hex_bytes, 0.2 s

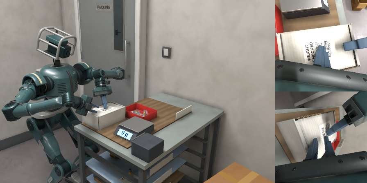R -238 550 1276, 55 52 66, 32 -86 40, 18. L -189 556 1331, 23 85 -47, -90 0 -44, 0. Base. Camera 664, 0 32 95, 100 -2 0

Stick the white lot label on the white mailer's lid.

8037FB806800800800D168458B682B800800800FFE800800800
